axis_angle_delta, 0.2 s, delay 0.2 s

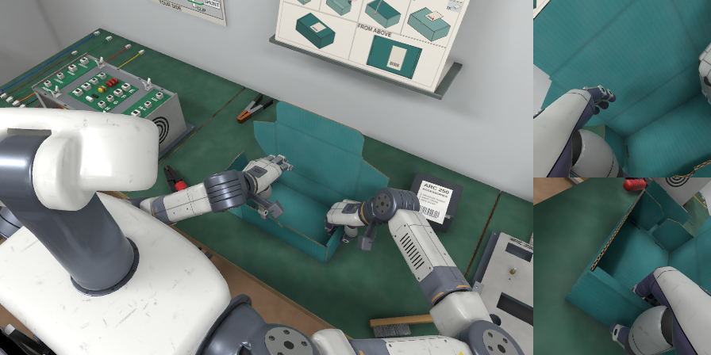R 498 -123 26, 0 -1 -100, 1 100 -1, 3, tips 15 39 122, 17 57 124, 4 57 125, -12 58 120, -28 58 109. L 463 46 136, 24 1 -97, -97 -4 -24, 96, tips 27 16 120, 22 -122 115, 4 -122 118, -13 -120 114, -28 -115 94. Base. Camera -25 -306 913, 51 39 -77, 55 -83 -5

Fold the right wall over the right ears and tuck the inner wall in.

right position: 0.2 -0.2 -0.5; rotation: 0.13 0.28 -0.95 0.4; gripper: 0.0; thumb: 0.3 2.4 -1.1; index: 0.3 -2.1 -1.0; middle: 0.1 -1.0 -0.5; ring: 0.0 -0.2 0.0; little: 0.0 -0.2 0.0
left position: 0.1 0.0 -0.1; rotation: 0.15 0.99 -0.06 0.1; gripper: 3.4; thumb: 3.5 -11.7 -4.6; index: 0.5 -1.9 -1.5; middle: 0.1 -3.1 -1.6; ring: -0.5 -2.2 -1.4; little: -1.2 -0.6 -0.6
base: 0.0 0.0 0.0
